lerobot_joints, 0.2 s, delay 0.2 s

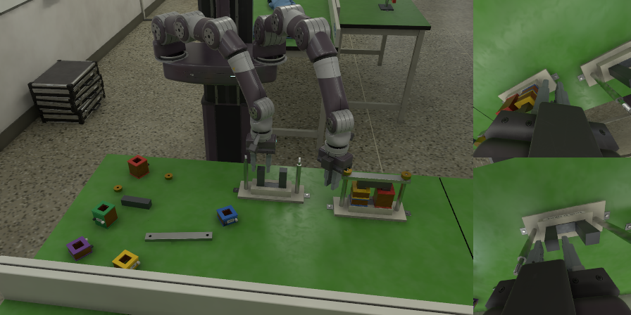R joints -46 75 -4 70 0 37 -132, 419 182 113, 1 1 -100, 4 100 1, 39. L joints 26 63 13 65 -1 39 -68, 514 409 134, 0 1 -100, -69 -72 -1, 16. Torso joints 868. Base. Camera 1545 233 948, -81 -10 -58, -10 99 -2
{"right_j1.pos": -46.0, "right_j2.pos": 75.1, "right_j3.pos": -3.6, "right_j4.pos": 70.3, "right_j5.pos": 0.1, "right_j6.pos": 37.3, "right_j7.pos": -131.5, "right_grip.pos": 41, "left_j1.pos": 25.5, "left_j2.pos": 62.7, "left_j3.pos": 13.3, "left_j4.pos": 65.0, "left_j5.pos": -1.0, "left_j6.pos": 38.5, "left_j7.pos": -68.4, "left_grip.pos": 17, "t1.pos": 868.0, "forward.pos": 0.0, "left.pos": 0.0, "turn_left.pos": 0.0}

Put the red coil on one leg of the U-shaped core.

{"right_j1.pos": -45.1, "right_j2.pos": 62.1, "right_j3.pos": -3.1, "right_j4.pos": 80.3, "right_j5.pos": -0.5, "right_j6.pos": 40.0, "right_j7.pos": -119.8, "right_grip.pos": 41, "left_j1.pos": 22.9, "left_j2.pos": 61.9, "left_j3.pos": 14.3, "left_j4.pos": 66.3, "left_j5.pos": -1.0, "left_j6.pos": 37.3, "left_j7.pos": -66.2, "left_grip.pos": 17, "t1.pos": 868.0, "forward.pos": 0.0, "left.pos": -0.1, "turn_left.pos": 0.0}
